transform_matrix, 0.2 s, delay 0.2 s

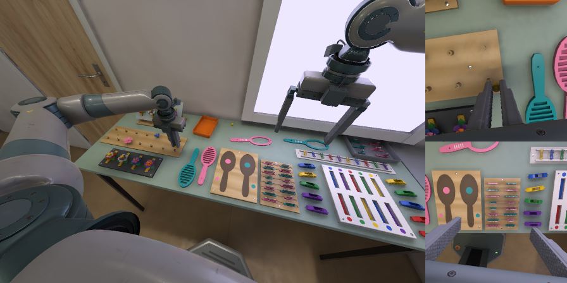R 511 -108 296, 0 0 -100, 0 -100 0, 128. L 499 373 58, 1 0 -100, 15 -99 0, 14. Base. Camera 129 30 593, 63 25 -74, 36 -93 0
right matrix: 1.000 -0.001 -0.002 0.511 -0.001 -1.000 -0.001 -0.108 -0.002 0.001 -1.000 0.296; gripper: 0.128
left matrix: 0.989 0.149 0.007 0.499 0.149 -0.989 -0.003 0.373 0.007 0.004 -1.000 0.058; gripper: 0.014
base: 0.000 0.000 0.000

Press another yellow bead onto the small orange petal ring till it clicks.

left matrix: 0.989 0.149 -0.001 0.406 0.149 -0.989 -0.003 0.439 -0.001 0.003 -1.000 0.060; gripper: 0.000
